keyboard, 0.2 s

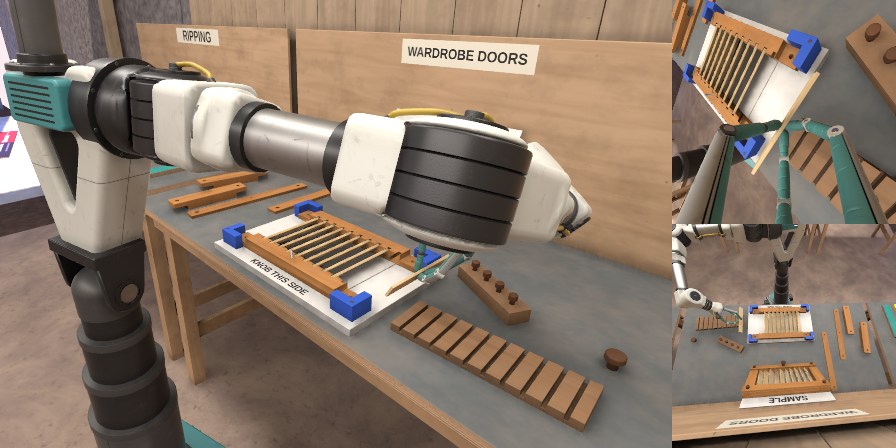R 173 454 753, -40 82 40, 58 57 -58, 5, tips 0 -10 201, 7 5 200, -7 4 199. Base. Camera 549, 0 42 91, 100 0 0

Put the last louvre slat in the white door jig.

> a35 f2 w42 i5 e1 j4 x5
